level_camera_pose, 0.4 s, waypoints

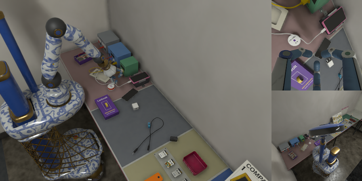R -131 1042 1091, 38 90 19, 78 -20 -60, 27, tips 0 -21 133, 18 10 132, -19 11 133. Base. Camera 1180, 0 73 69, 100 0 0
R467760523538590519578480440027t500500500i500500500m500500500 B500500500

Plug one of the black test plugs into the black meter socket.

R480762483534594502542487410027t500499500
